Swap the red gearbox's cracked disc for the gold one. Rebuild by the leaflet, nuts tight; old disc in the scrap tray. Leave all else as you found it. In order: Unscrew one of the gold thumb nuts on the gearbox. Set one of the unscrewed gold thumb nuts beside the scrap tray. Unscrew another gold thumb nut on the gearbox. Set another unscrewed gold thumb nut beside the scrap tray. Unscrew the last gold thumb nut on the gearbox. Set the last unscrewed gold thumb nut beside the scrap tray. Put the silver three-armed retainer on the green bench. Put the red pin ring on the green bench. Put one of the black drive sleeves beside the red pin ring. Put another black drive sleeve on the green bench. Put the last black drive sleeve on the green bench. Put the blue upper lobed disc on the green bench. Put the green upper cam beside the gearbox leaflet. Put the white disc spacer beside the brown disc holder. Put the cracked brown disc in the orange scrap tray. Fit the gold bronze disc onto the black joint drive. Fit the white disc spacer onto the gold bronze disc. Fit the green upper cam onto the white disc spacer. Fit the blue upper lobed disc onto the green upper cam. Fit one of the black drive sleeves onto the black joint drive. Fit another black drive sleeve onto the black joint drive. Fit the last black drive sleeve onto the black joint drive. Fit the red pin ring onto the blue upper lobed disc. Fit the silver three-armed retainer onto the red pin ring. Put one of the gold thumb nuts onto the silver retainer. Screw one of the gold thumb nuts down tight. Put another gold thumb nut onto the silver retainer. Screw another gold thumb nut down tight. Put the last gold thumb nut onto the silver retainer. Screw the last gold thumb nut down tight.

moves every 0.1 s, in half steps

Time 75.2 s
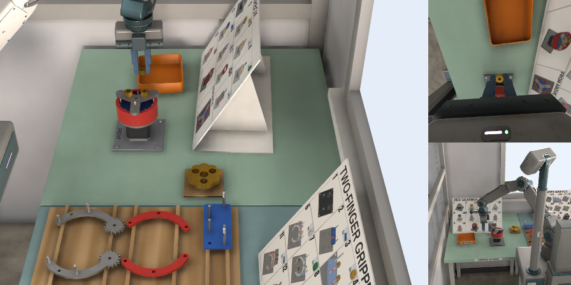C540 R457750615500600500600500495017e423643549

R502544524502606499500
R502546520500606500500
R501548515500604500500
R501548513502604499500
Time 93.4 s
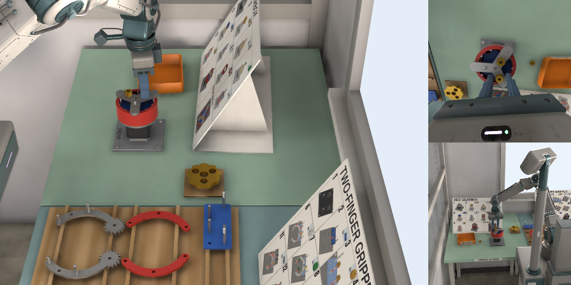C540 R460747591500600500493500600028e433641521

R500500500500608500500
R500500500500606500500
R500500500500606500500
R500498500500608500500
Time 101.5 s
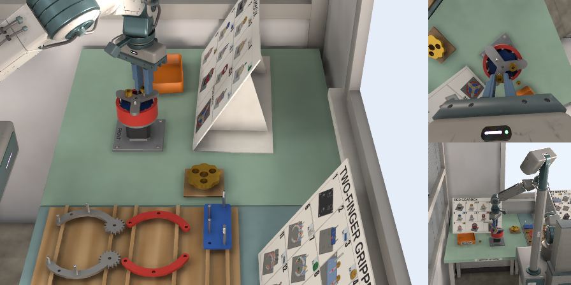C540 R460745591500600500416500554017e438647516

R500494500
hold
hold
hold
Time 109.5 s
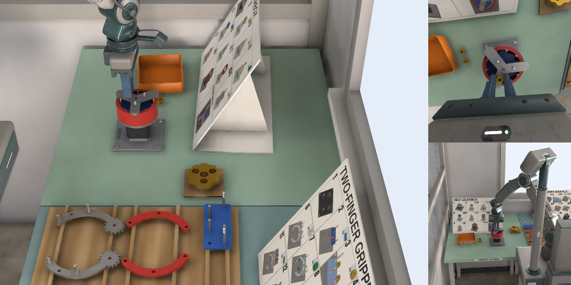C540 R451748590501600500505500400017e404627547

R497498499498392501500
R497498499498392501500
R497498499498392501500
R497498499497394499500
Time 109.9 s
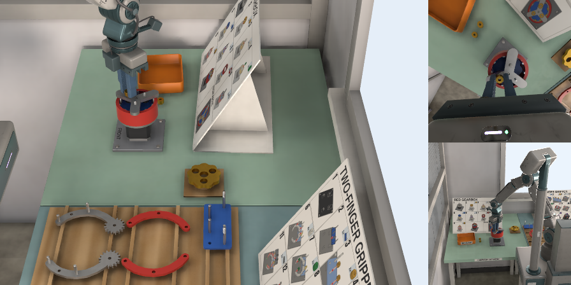C540 R451748591500600500575500434017e409628541

R496498497497394499500
R496498497497392499500
R496498497498392501500
R498498496498392501500
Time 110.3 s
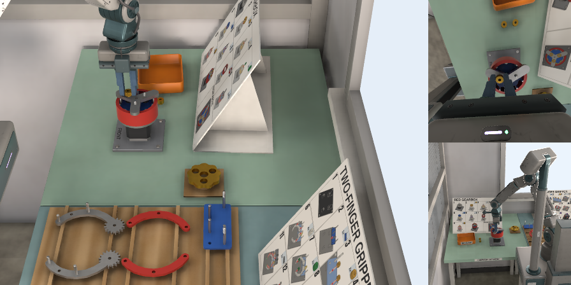C540 R450748591500600500600500508017e414629536

R498498496497394499500
R499498498497394499500
R499498498497392499500
R501498497500392500500
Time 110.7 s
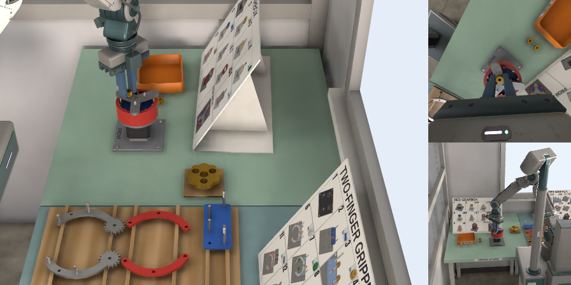C540 R450748591501600500564500577017e420632531

R501498497500394500500
R499498498500394500500
R500498500498392501500
R500498500498392501500
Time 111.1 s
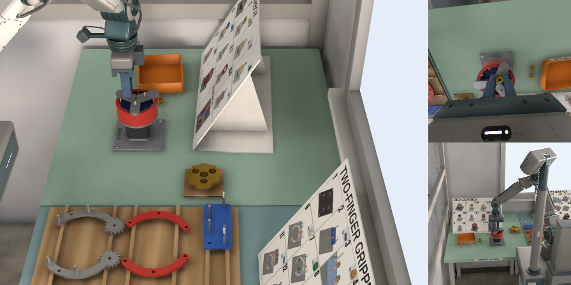C540 R450748591500600500489500599017e426635525

R500498500500394500500
R500498500500394500500
R500498500500402500500
R501498502500416500500
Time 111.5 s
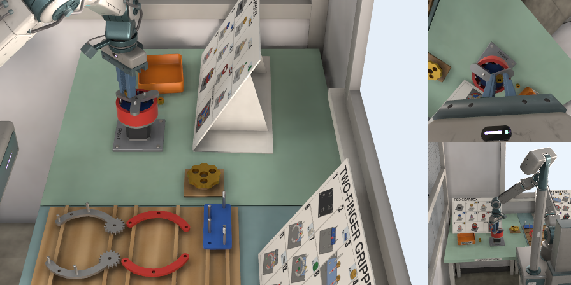C540 R450748590500600500425500566017e432640519

R501498502500448500500
hold
hold
hold
R500500500500500500500
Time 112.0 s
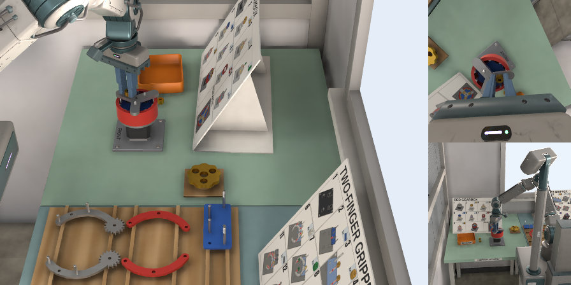C540 R450747590500600500415500553017e434642518

hold
hold
hold
R500500500500502500511
hold
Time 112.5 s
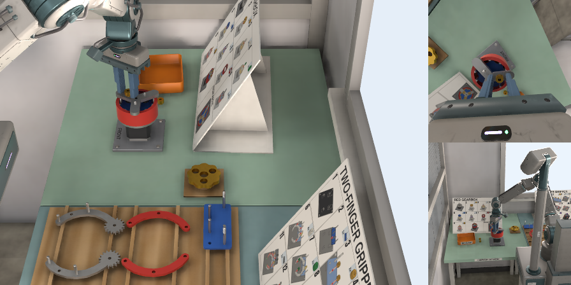C540 R450747591500600500415500553028e434642518

hold
hold
R500500500500514500500
R500500500500546500500
R500498500500576500500
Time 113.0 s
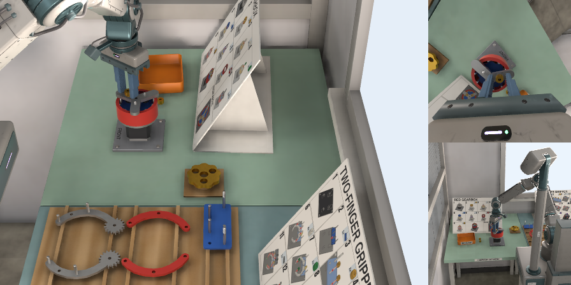C540 R450748591500600500424500565028e433641519

R498498501502596499500
R500498500502606499500
R500500500500608500500
R500500500500606500500
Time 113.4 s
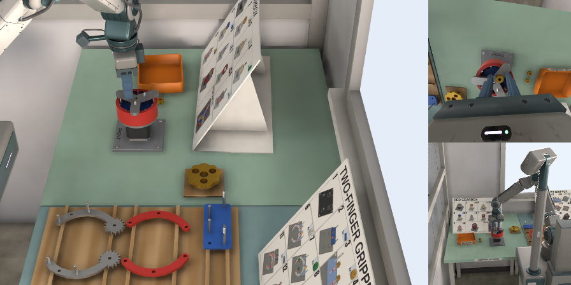C540 R450748591500600500490500599028e427636524

R500500500502606499500
R500498500502608499500
R500498500501608502500
R500500500501606502500
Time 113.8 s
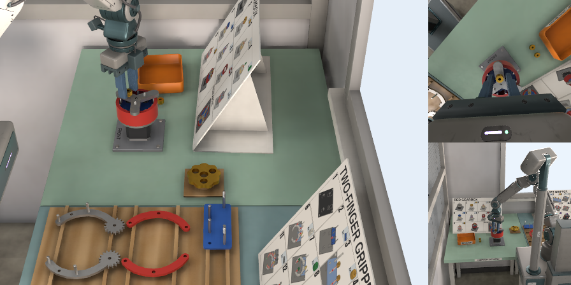C540 R450747591500600500564500577028e421632530

R499500498500606500500
R498500501500608500500
R498500501500608500500
R500500500500606500500
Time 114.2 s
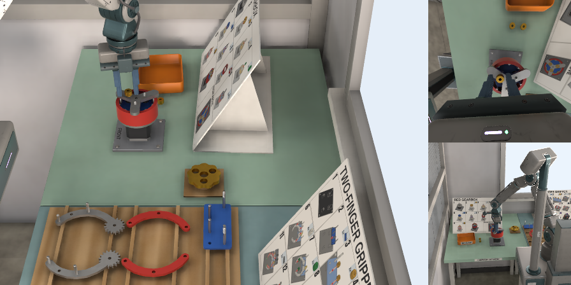C540 R450748591500600500600500508028e415629536

R500498500502606499500
R500498500502606499500
R499500498501608502500
R500500500501608502500
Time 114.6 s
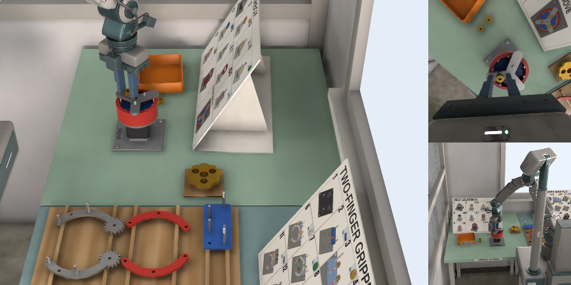C540 R450748591500600500575500434028e410628541

R500500500500606500500
R500500500500606500500
R500500500502608499500
R500500500502608499500
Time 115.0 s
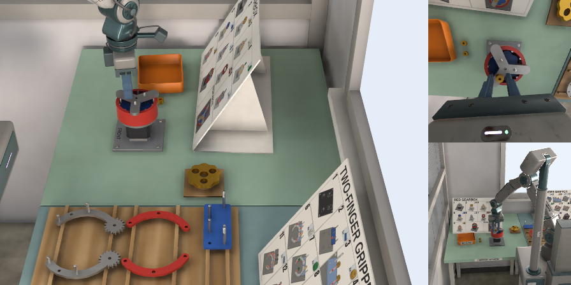C540 R450748591500600500505500400028e404627546

R499500498501606502500
R499500498501606502500
R500500500500606500500
R500500500500608500500
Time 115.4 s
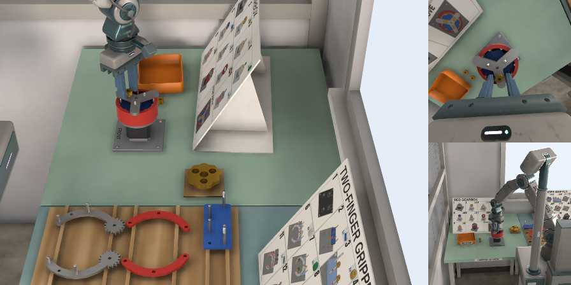C540 R450748590500600500432500426028e400628552

R500500500502608499500
R500500500502606499500
R499500498501606502500
R500500500501608502500
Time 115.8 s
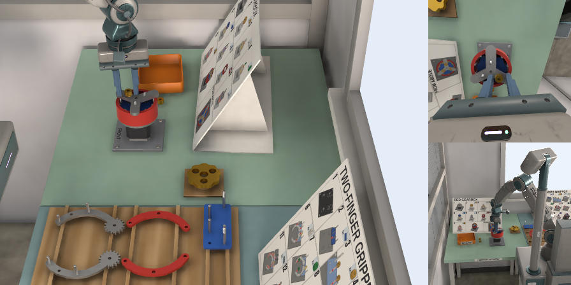C540 R450748590500600500400500497028e395629557

R500500500500608500500
R500500500500604500500
R500500500500594500500
R500500500500574500500
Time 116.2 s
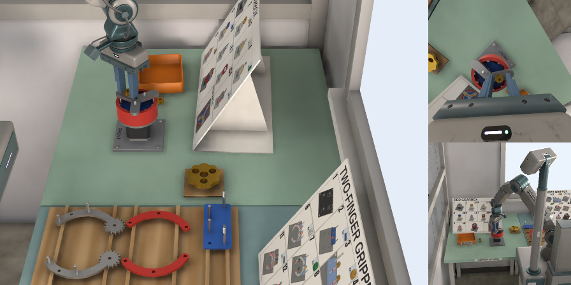C540 R450748590500600500426500567028e390631563

R499500498500540500500
hold
hold
hold
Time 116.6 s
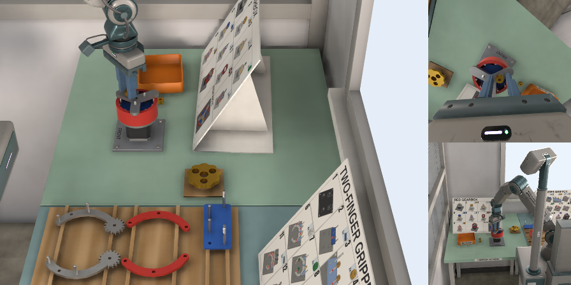C540 R450748590500600500439500579028e389631564

R500500500500500500482
hold
hold
hold
R500500500500486500500
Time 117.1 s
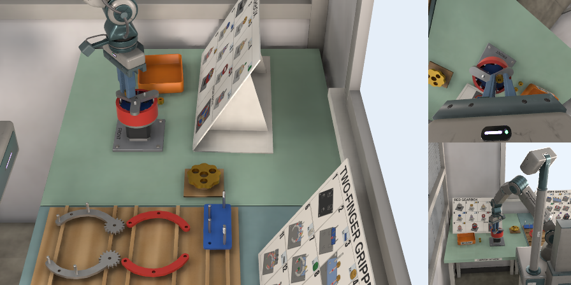C540 R450748590500600500439500579017e389631564

R500500500500454500500
R500500500500422500500
R500498500500404500500
R498498501499396498500
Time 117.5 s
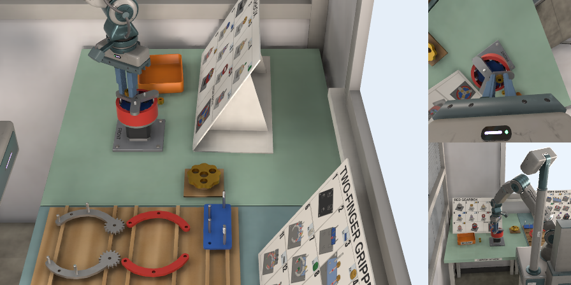C540 R450748590500600500408500540017e392630560

R498498501499394498500
R498498501500392500500
R498498501500392500500
R498498501500392500500
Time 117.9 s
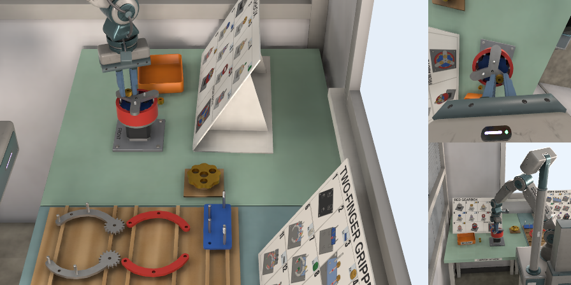C540 R450748590501600500407500463017e397628554

R498498501500394500500
R498498501500394500500
R498498501498392501500
R498498501498392501500
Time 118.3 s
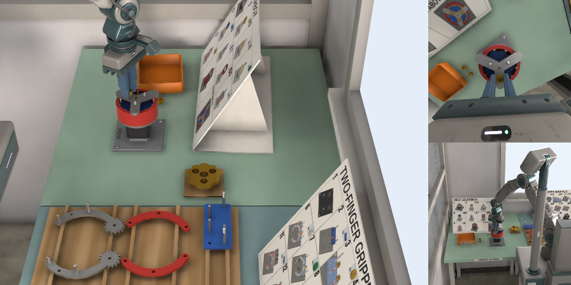C540 R451748590500600500462500407017e402627549

R497498499500394500500
R497498499500394500500
R497498499497392499500
R497498499497392499500
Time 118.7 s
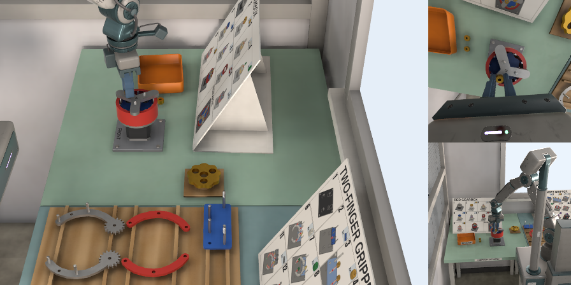C540 R451748591501600500540500408017e407627544

R497498499498392501500
R497498499498394501500
R497498499498394501500
R497498499498392501500
